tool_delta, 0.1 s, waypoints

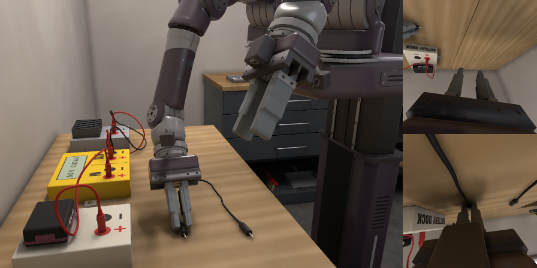R -37 346 553, 18 72 -67, 97 0 26, 11. L 67 128 426, -41 76 -50, 45 -31 -84, 31. Base. Camera 1215, 0 30 95, 100 0 0

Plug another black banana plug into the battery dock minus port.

R487500487500500500490 L500500500501500500500 B500500500
